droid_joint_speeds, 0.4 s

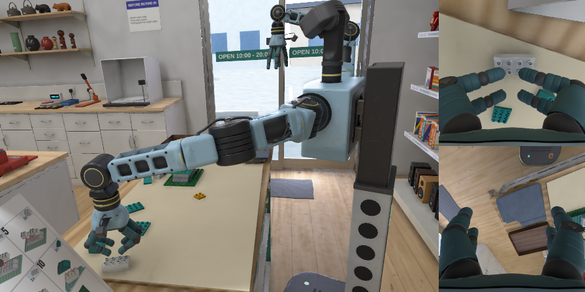R joints 2 140 27 92 -36 107 112, 359 -309 427, 0 0 -100, 0 100 0, 112, tips 19 -66 131, 19 66 131, -19 66 131, -19 -66 131. L joints 103 80 -118 56 -79 79 12, 401 658 48, 0 -1 -100, 78 62 0, 16, tips 19 16 109, 19 -16 109, -19 -16 109, -19 16 109. Torso joints 650. Base. Camera -171 1039 518, 52 -80 -31, -85 -53 -6

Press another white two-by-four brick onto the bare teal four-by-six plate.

[0.00, 0.00, 0.00, 0.00, 0.00, 0.00, 0.00, 0.00, 0.000, 0.000, 0.000, 0.000, 0.000, 0.000, 0.000, 0.000, 0.000, 0.000, 0.000, 0.000, -0.14, -0.09, -0.02, -0.09, 0.11, -0.12, -0.02, 0.86, 0.000, 0.000, 0.000, 0.000, 0.000, 0.000, 0.000, 0.000, 0.000, 0.000, 0.000, 0.000, 0.000, 0.000, 0.000, 0.000]
